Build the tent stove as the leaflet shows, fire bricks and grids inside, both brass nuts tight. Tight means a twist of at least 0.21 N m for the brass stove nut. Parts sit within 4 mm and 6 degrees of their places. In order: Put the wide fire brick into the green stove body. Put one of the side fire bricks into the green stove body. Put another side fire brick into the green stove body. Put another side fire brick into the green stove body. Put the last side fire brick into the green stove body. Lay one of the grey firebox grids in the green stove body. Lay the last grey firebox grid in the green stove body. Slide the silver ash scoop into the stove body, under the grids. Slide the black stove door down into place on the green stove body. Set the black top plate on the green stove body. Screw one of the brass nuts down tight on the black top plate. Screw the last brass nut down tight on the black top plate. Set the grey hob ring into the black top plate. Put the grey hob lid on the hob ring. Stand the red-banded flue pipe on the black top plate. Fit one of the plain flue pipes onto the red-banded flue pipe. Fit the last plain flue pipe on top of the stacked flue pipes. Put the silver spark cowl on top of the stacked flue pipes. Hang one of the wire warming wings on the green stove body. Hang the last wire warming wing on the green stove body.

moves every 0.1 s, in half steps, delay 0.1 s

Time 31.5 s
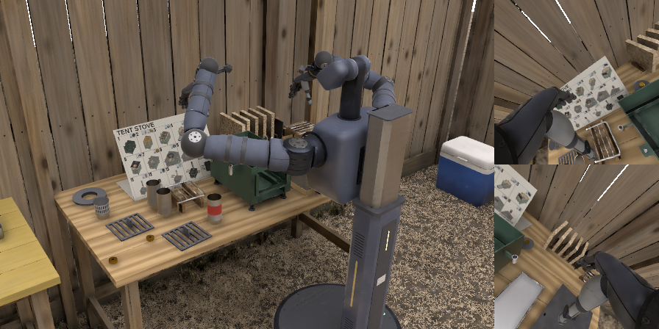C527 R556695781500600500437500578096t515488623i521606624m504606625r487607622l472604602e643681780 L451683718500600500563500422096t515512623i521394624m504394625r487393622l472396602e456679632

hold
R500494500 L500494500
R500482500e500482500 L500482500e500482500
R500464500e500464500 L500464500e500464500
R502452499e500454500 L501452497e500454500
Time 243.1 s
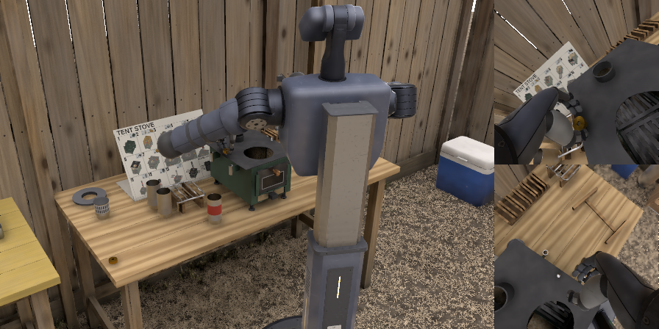C527 R533713740444579475559560554028t515525624i521568625m504569625r487569622l472571609e618661705 L477722714496600506558508419038t515483625i524431625m506428626r490458558l478459552e436681633

L478500504l500501503
L471502500t499493499i500499500r500500504
L469502504501500502500t498489499r500500502l500500502
L470502512t498486499r500500502
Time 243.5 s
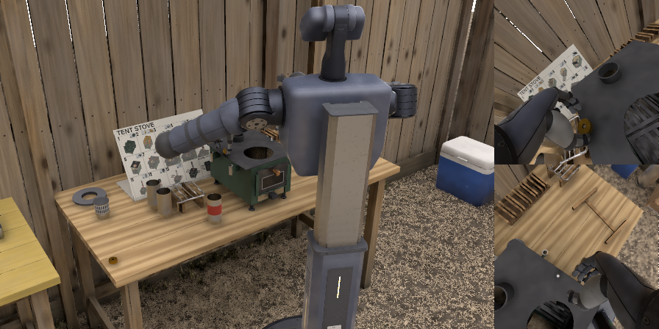C527 R533713740443579475559560554028t515525624i521568625m504569625r487569622l472571609e618661705 L474722714494599510557512419049t516491625i524427625m506427626r490459564l478461556e435680631

L479502521t500484499l501500502
L493500528t503485499r500500502
L508500527t505489499l501500501e508502523
L517500521t504496500l500500501
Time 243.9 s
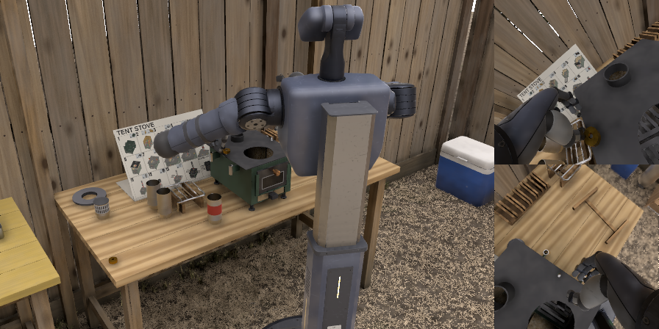C527 R532714740444579475559560554028t515525624i521568625m504569625r487569622l472571609e618661705 L470722719493599511557513419033t513475623i524427625m506427626r490460566l479461559e434679631

L522500514t503500500
L523500507t502503501
L521502499t501505501
L520500491t501507501
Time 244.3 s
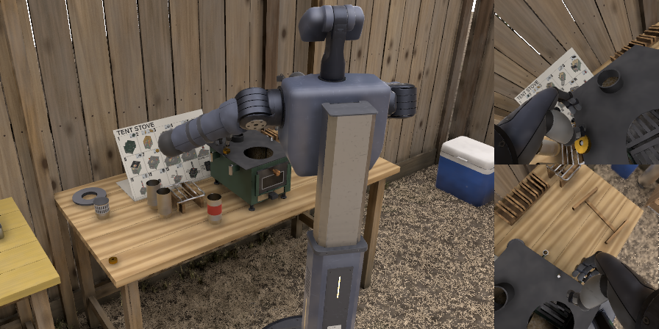C527 R533713740444579475559560554028t515525624i521568625m504569625r487569622l472571609e618661705 L474722721493599511557513419029t516471623i524427625m506427626r490460566l478461559e437680635

L516502482t500509501
L508502474t498510501
L497502470t496512501
L484502472t493513501
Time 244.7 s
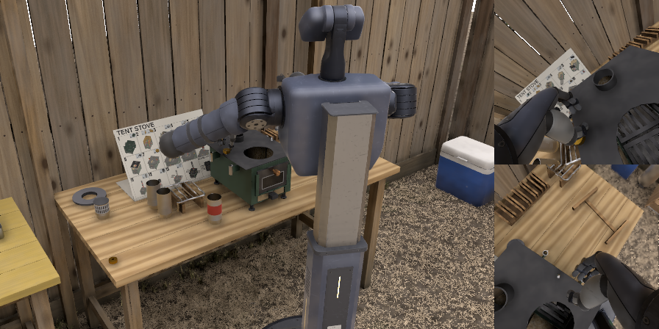C527 R533714740443579475559560554028t515525624i521568625m504569625r487569622l472571609e618661705 L477722718493599511557513419031t521473623i524427625m506427626r490460566l478461559e438681635

L474504479t490512501
L466504485t489508501
R495500498 L463504496t488500500
L467502509t489493499
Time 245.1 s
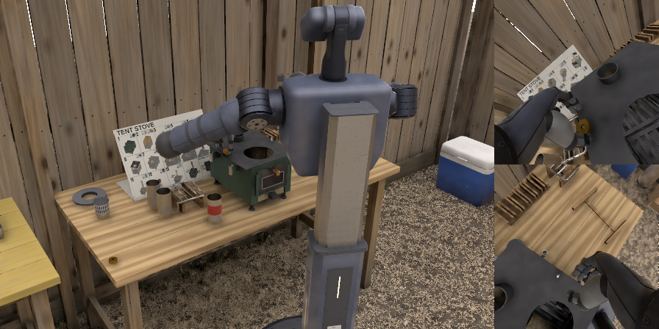C527 R533713740443579475559560554028t515525624i521568625m504569625r487569622l472571609e618661705 L474722714493599510557512419050t518492625i524427625m506427626r490460566l478461559e435680631

R499502503 L479500521t492489499
L494498525t497490499
L507498523t503493500
L514498520t506495501
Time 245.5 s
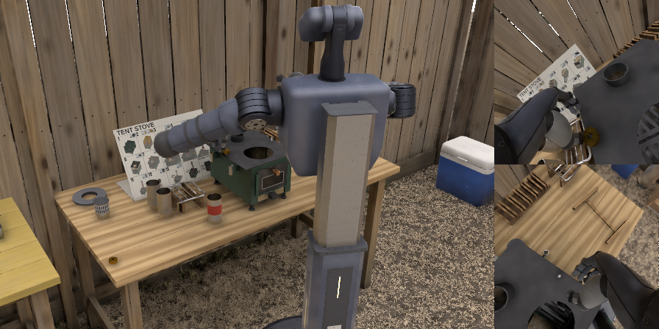C527 R532714740444579475559560554028t515525624i521568625m504569625r487569622l472571609e618661705 L470722718493599510557513419040t507482624i524427625m506427626r490460566l478461559e434679631

L520500515t509497501
L528502509t510500501
L530502499t510504501
L528502489t509507501e506504508
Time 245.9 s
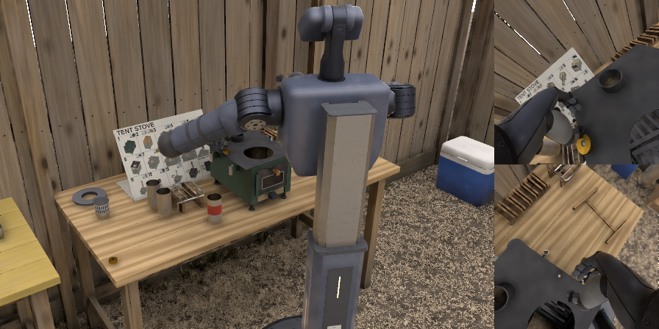C527 R532714740444579475559560554028t515525624i521568625m504569625r487569622l472571609e618661705 L474722721493599511557513419030t513472623i524427625m506427626r490460566l478461559e437681635

L517504481t506509501
L508504474t502510501
R499498498 L496502473t498508501
L486502476t495508501
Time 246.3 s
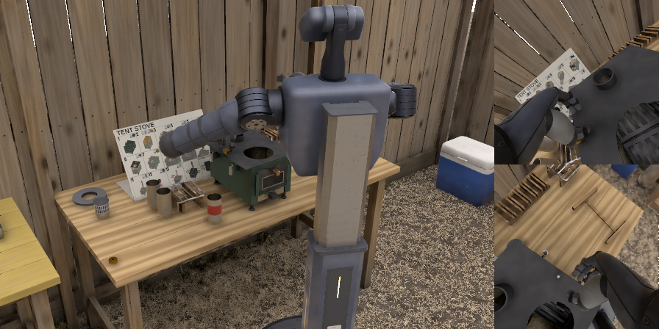C527 R533714740444579475559560554028t515525624i521568625m504569625r487569622l472571609e618661705 L477722718493599511557513419035t523477624i524427625m506427626r490460566l478461559e438681635

L478502482t493506501
L469502486t492503500
L465502497t491498500
R496500500 L466502507t490492500
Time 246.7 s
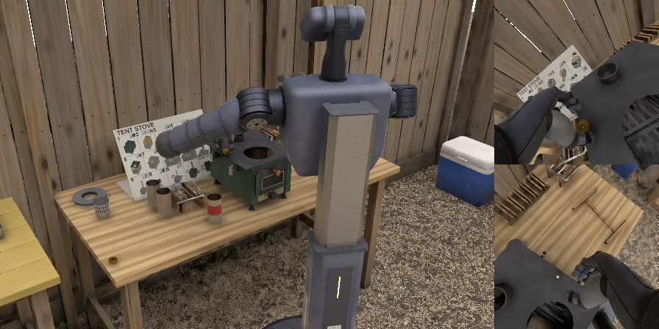C527 R533713740443578475559560554028t515525624i521568625m504569625r487569622l472571609e619661705 L474722715493599510557512419050t523492625i524427625m506427626r490460566l478461559e435680631

L474500519t489486499
L489498527t494483499
L505498529t499485498
L515500522t502491499
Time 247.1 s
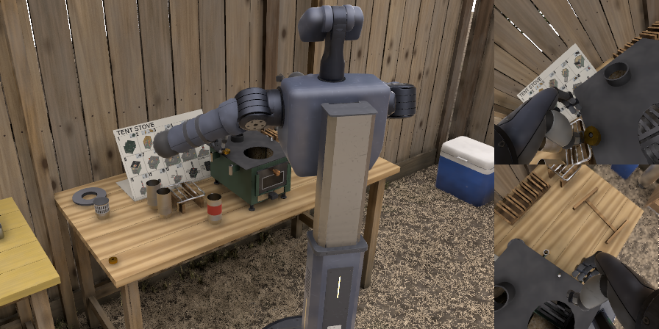C527 R532714740444579475559560554028t515525624i521568625m504569625r487569622l472571609e618661705 L470723718493599510557512419038t508480624i524427625m506427626r490460566l478461559e434679631

L512500512t504495500
Lt505499501
Lt505502501
Lt505504501
